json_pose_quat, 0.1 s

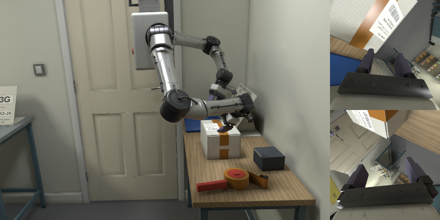R 309 -297 248, -44 64 -62, -2 -70 -71, 94. L 341 -6 252, -42 -27 -87, -73 -47 50, 53. Base. Camera -1 -1539 680, 4 96 -28, 100 -5 -4
{"right": {"position": [0.309, -0.297, 0.248], "rotation": [0.377, -0.898, -0.076, 0.214], "gripper": 0.094}, "left": {"position": [0.341, -0.006, 0.252], "rotation": [0.227, 0.849, -0.462, -0.121], "gripper": 0.053}, "base": [0.000, 0.000, 0.000]}

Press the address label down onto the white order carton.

{"right": {"rotation": [0.377, -0.898, -0.077, 0.215]}, "left": {"position": [0.346, 0.016, 0.266], "rotation": [0.227, 0.848, -0.463, -0.123], "gripper": 0.089}}
